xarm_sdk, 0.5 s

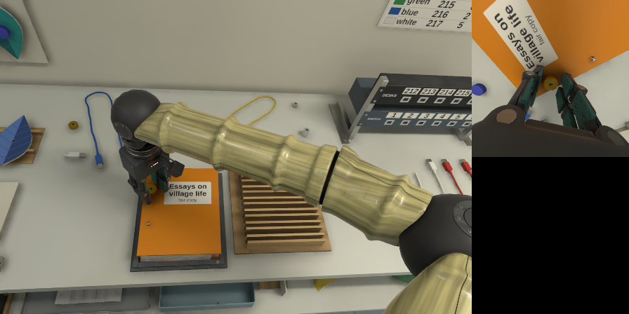R 539 261 878, 0 0 -100, -99 12 0, 35. Camera 306 -67 1522, 53 29 -80, 60 -79 11
arm.set_servo_cartesian([538.9, 260.7, 878.4, 180.0, 0.3, -96.6])
arm.set_gripper_position(267)

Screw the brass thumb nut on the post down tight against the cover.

arm.set_servo_cartesian([538.4, 260.0, 878.2, 180.0, 0.3, -94.1])
arm.set_gripper_position(1)
